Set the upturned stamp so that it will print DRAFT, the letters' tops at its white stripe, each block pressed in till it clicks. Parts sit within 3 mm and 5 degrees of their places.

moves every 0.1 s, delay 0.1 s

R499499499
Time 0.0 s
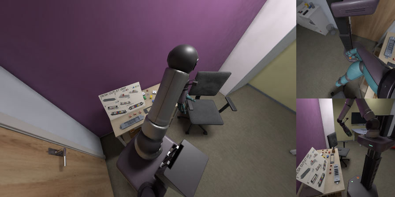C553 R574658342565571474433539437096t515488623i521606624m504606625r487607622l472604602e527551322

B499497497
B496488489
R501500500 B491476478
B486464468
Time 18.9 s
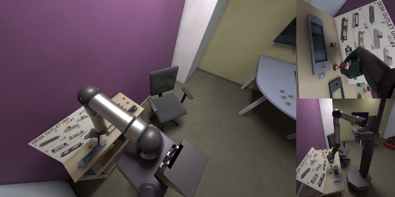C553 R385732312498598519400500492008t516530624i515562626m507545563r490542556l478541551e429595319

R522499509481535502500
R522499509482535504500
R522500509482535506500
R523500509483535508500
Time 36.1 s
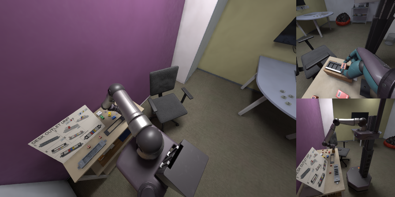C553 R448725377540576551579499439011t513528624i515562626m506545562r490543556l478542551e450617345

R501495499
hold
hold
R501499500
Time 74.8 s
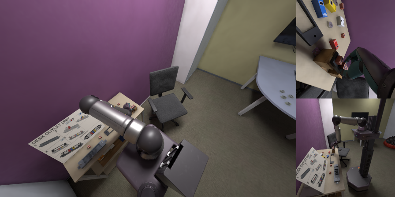C553 R451730384540578548422501562011t515527624i515562625m507545563r490543556l478542551e424610315

R501498500t500498500i500502500
R501496500t500496500i500504500
R501491500t500493500i500510500m500500502r500499502l500499501
R501486500t500495500m500497504r501497503l501497503
R500479498t500499500i500505500m500498507r500498506l501498505
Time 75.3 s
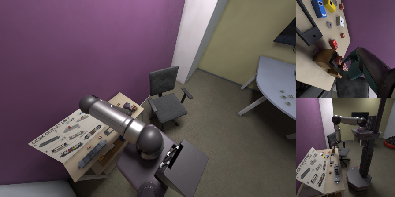C553 R451729384540578548422501562018t515523624i515567626m507545563r490543556l478541551e424609315

R498475496499500501500m500499507r500499504l500499503
R493475491497500502500m500500506l500500502
R487480485495500504500m500501504r500500502l500500502
R479487476493500506500m500501503
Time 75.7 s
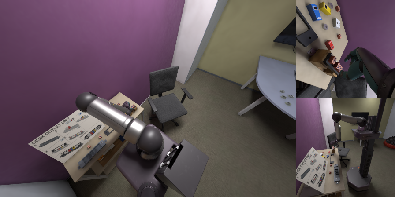C553 R450722383539579548422501562021t515521624i515572626m507543571r490540561l478539556e424601314

R471493469491500508500r500500502l501500502
R464496461488500510500r500500502l501500502
R457498454485499511500r500500502
R452498449483499513500r500500502l500500502
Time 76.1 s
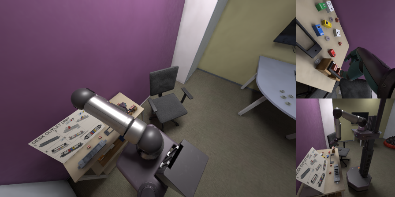C553 R441719373532586540422501562021t515522624i515572626m507544574r490540564l479539558e426592312

R449498445482499514500l500500501
R448498444482500515500
R447498443481500515500
R447498443481500515500
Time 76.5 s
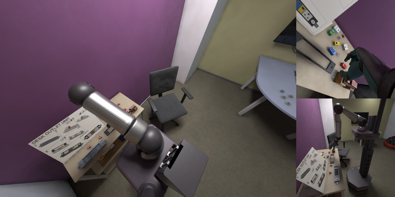C553 R423719355518596522421501562021t515522624i515572626m507544574r490540566l479539560e430583312

R447499443481500514500
R447499444481500515500
R447499443481499515500
R447499443481499515500
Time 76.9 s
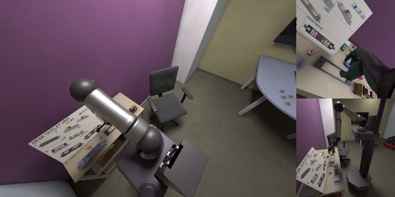C553 R405719335502600502421501561021t515522624i515572626m507544574r490540566l479539560e433580314

R447500443482499515500
R448501445482500514500
R449504446482500514500
R453511450483500513500
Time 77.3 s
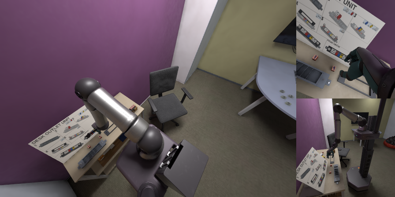C553 R386719315486597481421500561021t515522624i515572626m507544574r490540566l479539560e433584319

R459521455485500512500
R466531463487500510500
R473537471490500508500
R482540480493500506500
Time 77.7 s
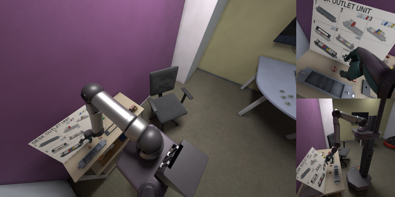C553 R370725299473589464420500561021t515522624i515572626m507544574r490540566l479539560e431597323

R489539487495500504500
R495533493
R499524497
R501514499
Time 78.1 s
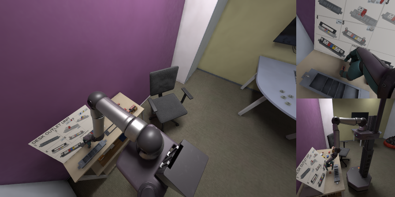C553 R365737293469585458420501560021t515522624i515572626m507544574r490540566l479539560e430614325

hold
hold
hold
hold
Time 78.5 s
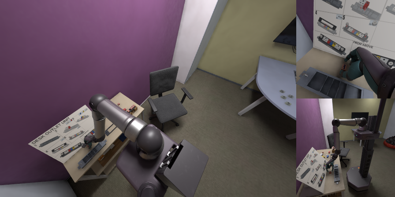C553 R364741293468585458420500561021t515522624i515572626m507544574r490540566l479539560e429618325

R500504501t500505500i500494500
R500509502
R500512501t500505500i500494500
R500512501t500504500i500494500
R500508501t500504500i500494500
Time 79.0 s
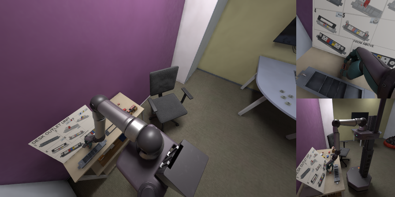C553 R364744293468585458420500560014t515526624i515566626m507544574r490540566l479539560e429621325

R501505500t500499500i501494500
Rt500504499i501495498
Rt500510498i501491497m500500497r500500498l500500498
Rt501516496i501489496r500500497l501500497
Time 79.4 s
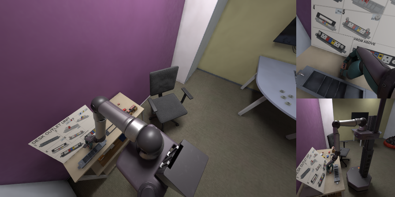C553 R364746294468585458420500561012t515526625i516562626m507544574r490540566l479539560e429623325

Rt501514496m500500497r500500497
Rt501515496i502488496m500500497r500500497l501501497
Rt501514496i502487496m500500497r500500497
Rm500500497r500500497l500500498
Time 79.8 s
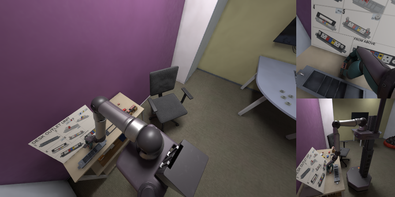C553 R364746293468585458420500560010t516528624i515562625m507544570r490540562l479540556e429623325

Rm500500497r500500497l500500498
R501495500
R501489500m500500497r500501497l500501498
R501477501
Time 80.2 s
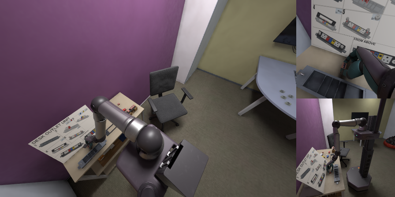C553 R364745293468585458420500560010t516528624i515562625m507544567r490540559l479540553e429623325

R503465502m500500497l500501498
R507455506
R512449511m500501498r499501499l500501499
R519450519
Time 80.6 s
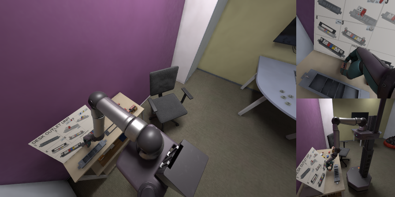C553 R365734295468585458420500561010t516528624i515562625m507544563r490541557l478541551e430614326

R526455526
R535466535
R542479542
R549490549
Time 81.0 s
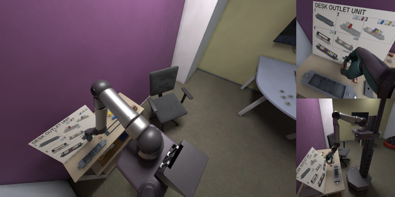C553 R374720304468585458421500561010t516528624i515562625m507545562r490542556l478542551e438598332

R553497553
R555499556500501501500
R557499557e566500537
R558499557
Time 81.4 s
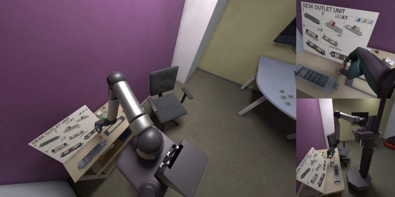C553 R390719321467585458421500561010t516528624i515562625m507545562r490542556l478542551e456596346

R558499557
R557500558
R557500558500501500500
R557500558
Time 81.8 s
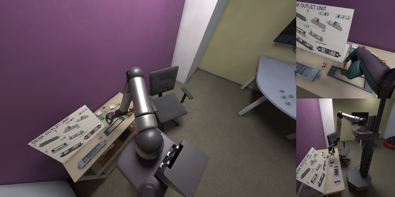C553 R409718340467585458421500561010t516528624i515562625m507545562r490542556l478542551e480596356

R557499558e562500504
R557500557e539496500
R555500555500500499500e518489497
R552500550
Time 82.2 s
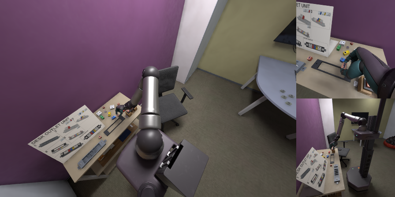C553 R428719360466585459422499562010t516528624i515562625m507545562r490542556l478542551e502597358

R547500545
R540500538
R532501531500500500500t500513496r500501500
R524504523
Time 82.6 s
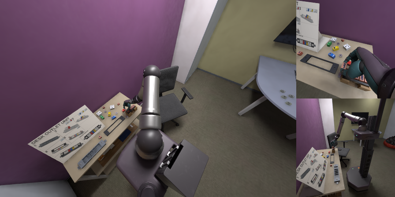C553 R443719375467585459422500563010t516529624i515562625m507545562r490542556l478542551e504594357

R516508516e506512503
R510510509e505512503
R505509504e503509502
R502506501
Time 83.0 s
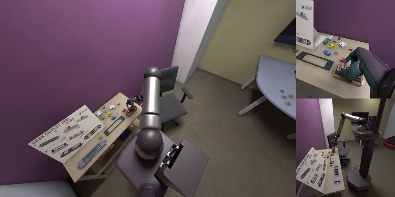C553 R448722381467585458422500563010t515528624i515562625m507545562r490543556l478542551e505598358

hold
R500501499
hold
hold
hold
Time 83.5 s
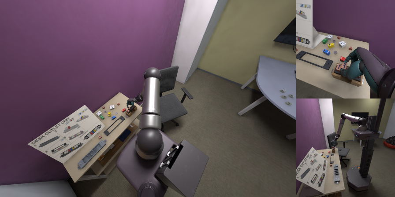C553 R449723381467585459422500563010t515528624i515562625m507545562r490543556l478542551e505599359

hold
hold
hold
R500499498
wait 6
R499501498502501498500
R499504496504502496500
R499509496505502495500
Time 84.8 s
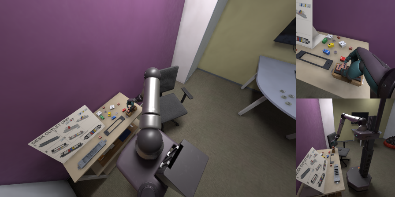C553 R448723381467586460422500563010t515528624i515562625m507545562r490543556l478542551e505599358

R500513496504501496500
R500513498
R500510499
R499506498
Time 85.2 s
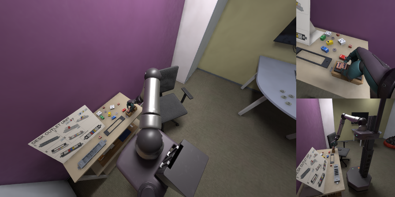C553 R448727380471588463423501564010t515528624i515562625m507545562r490543556l478542551e505600359

hold
R500502498t502514497
R501503499499500501500
R501504500497500503500
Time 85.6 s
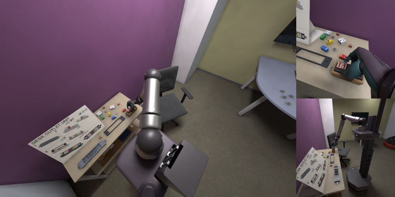C553 R448729380471588464423501564010t515528624i515562625m507545562r490543556l478542551e505602359

R501504501495500504500
hold
R501501500
hold
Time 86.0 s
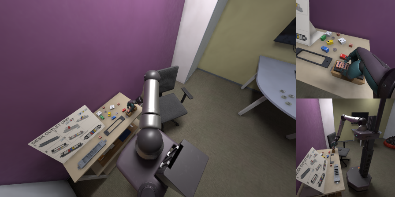C553 R448730380468586460423501564010t515528624i515562625m507545562r490543556l478542551e504605360

hold
Rt501510497i502490497
R500499498t500503499i500497499
R500498498t500499500i500501500
R500495499t500497500i500503500
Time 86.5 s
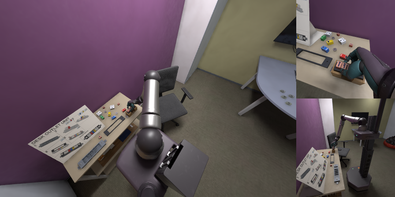C553 R448730380467585459423501564011t515528624i515563625m507545562r490543556l478542551e504605360

R500490499t500495500i500505500
R501485498t500495500i500506500m500499505r500499502l500499504
R503485490t500499500i500504500m500498507r500498506l500499503e508486497
R505488482i500501500m499499508r500498506l501498506
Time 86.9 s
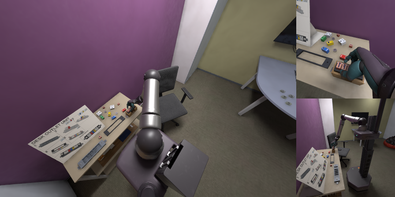C553 R448727380467585460423501564018t515523624i515568626m507545564r490542557l478541552e504602359

R506494478500500501500m499500506r500500502l501499503
R505499479m500500502r500500502l500500503
R504507485m500500502r500500502l500500502
R501512492m500500502l501499502
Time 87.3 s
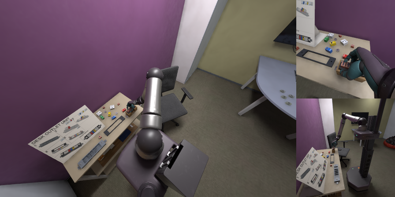C553 R450725374467585460423501564018t515524624i515570626m506543572r490541562l478540557e509599358

R500514496r500500502l501500501
R501515498r500500502l501500501
R501514497500500499500l500500501
Ri498504501
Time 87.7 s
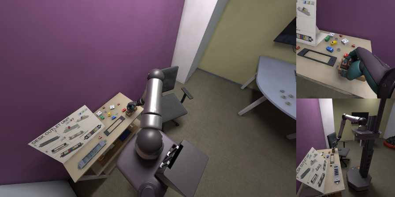C553 R450727374465585460423499564016t515524624i517566625m506543574r490541565l479539559e509602359

R502512495i497505501
Ri497506502
Ri496507502
Ri496507502
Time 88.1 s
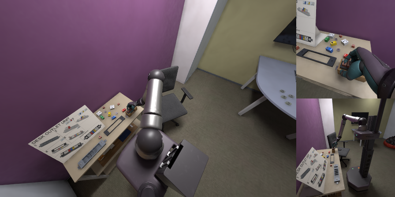C553 R449727374464585461423497564016t515524624i517566624m506543574r490541566l479539560e510603359

R502507496i496508502
R502499496i496508502
R504494499i496509502
R506491504i496508501
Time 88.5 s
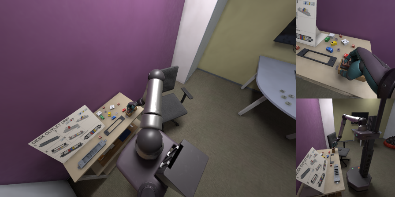C553 R450727374465585461423498564017t515524624i515568625m506543574r490541566l479539560e510602359

R508492509e500491498
R509496509i500498499e501496499
R508503507i501494499
R505509504
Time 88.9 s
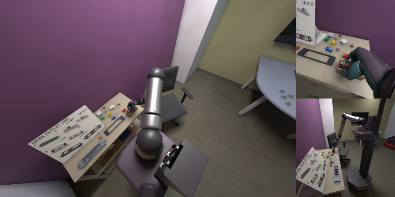C553 R452725375466585460423500564020t515524624i514575626m506543574r490541566l479539560e510599358

R502513501i501497500
R501514499
R502515498
hold
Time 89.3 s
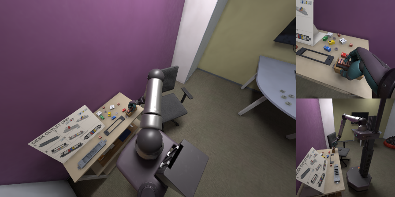C553 R453727377465585460423499564017t515524624i516568625m506543574r490541566l479539560e510602359

R502513496
Ri497503501
Ri497504501
hold
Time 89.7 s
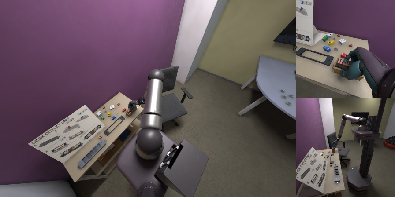C553 R453727378464585461423497564016t515524624i517567625m506543574r490541566l479539560e510603360

R502511495i496505501
R502503496
R503496497i495505501
R506492501
R509491507i496504501
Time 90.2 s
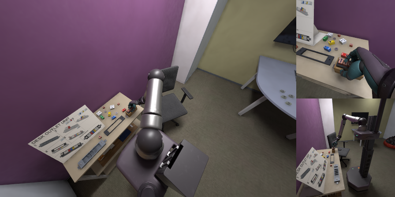C553 R453726377465585460423499564018t515524624i514570625m506543574r490541566l479539560e510602359

R509493509i499501500
R509499508i501498499
R506506505i501497499
R503512502i501498500e503512502
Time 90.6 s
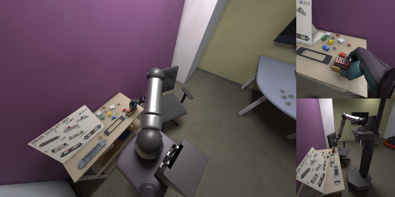C553 R457725380467585460423500564018t515524624i515571625m506543574r490541566l479539560e509600358

R501514500
R501515499
hold
Ri498503501
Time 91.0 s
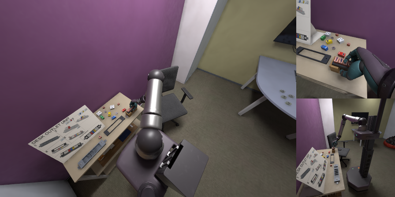C553 R456727382465585461423498564016t515524624i517566625m506543574r490541566l479539560e510603359

Ri497505501
hold
R502512495i496506501
Ri496507502
R503507496i495508502
R503499496
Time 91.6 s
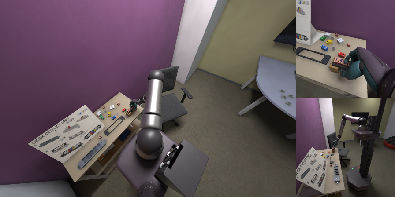C553 R456727382464585461423497564016t515524624i517566624m506543574r490541566l479539560e510604360

R504494499i495509502
R506492504
R508492509
R509496510i500498499
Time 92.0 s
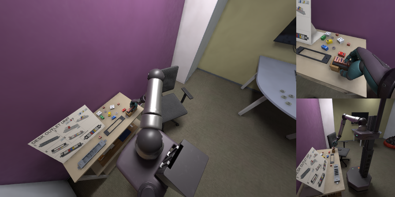C553 R457726381466585460423499564020t515524624i514574627m506543574r490541566l479539560e510601359

R508502507i501495499
R504509503i501495499
R501513501
R500515500e504515502
